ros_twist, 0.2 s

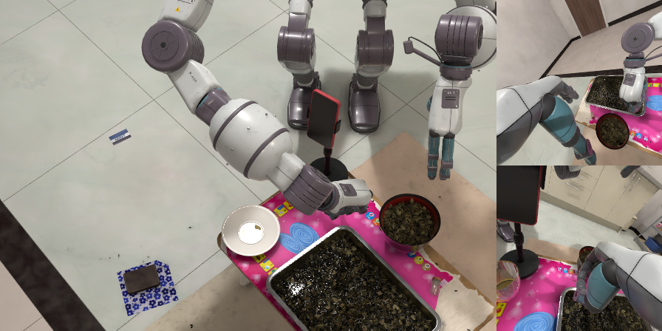R 683 49 436, -7 -6 -100, -42 91 -2, 0, tips 24 50 133, 28 66 135, 9 56 80. L 636 234 659, 0 0 -100, -100 0 0, 119, tips 21 14 152, 30 -130 154, 6 -130 154. Camera 1689 31 2084, -56 -11 -82, -11 99 -6

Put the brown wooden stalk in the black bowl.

right_twist: {linear: {x: -0.027, y: 0.235, z: -0.002}, angular: {x: 0.00, y: 0.00, z: -0.18}}
right_gripper: {position: 0.000}
right_thumb: {thumb_x: 0.000, thumb_y: 0.000, thumb_z: 0.000}
right_index: {index_x: 0.000, index_y: 0.000, index_z: 0.000}
right_middle: {middle_x: 0.000, middle_y: 0.000, middle_z: 0.000}
left_twist: {linear: {x: 0.000, y: 0.000, z: 0.000}, angular: {x: 0.00, y: 0.00, z: 0.00}}
left_gripper: {position: 0.119}
left_thumb: {thumb_x: 0.000, thumb_y: 0.000, thumb_z: 0.000}
left_index: {index_x: 0.000, index_y: 0.000, index_z: 0.000}
left_middle: {middle_x: 0.000, middle_y: 0.000, middle_z: 0.000}
